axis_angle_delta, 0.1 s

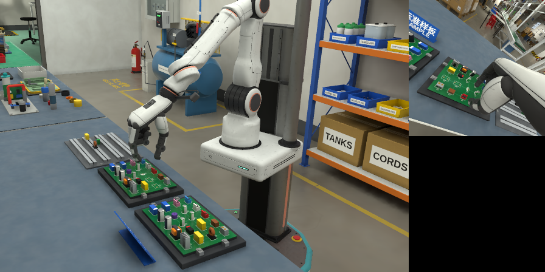R 523 -37 81, 2 1 -100, 92 -38 1, 24, tips 21 35 177, 21 98 178, 9 62 101, -14 58 91, -31 57 82. Base. Camera 1356 882 605, -72 -60 -35, -64 76 3

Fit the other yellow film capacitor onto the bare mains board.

position: -0.7 -5.3 0.1; rotation: -0.95 -0.15 -0.26 0.4; gripper: 2.5; thumb: 0.0 -0.1 0.0; index: 0.0 0.1 0.0; middle: 0.0 0.0 0.3; ring: 0.0 -0.1 0.2; little: 0.0 0.0 0.1
base: 0.0 0.0 0.0
